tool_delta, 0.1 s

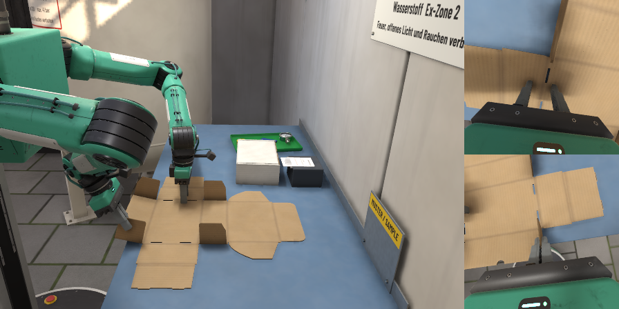R -273 582 849, 45 89 1, 2 0 -100, 2. L -148 632 1091, 0 100 -1, 1 -1 -100, 39. Base. Camera 647, 1 40 92, 100 -2 0

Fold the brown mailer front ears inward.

R516502502499474501498 L500499505500500500501 B500500500
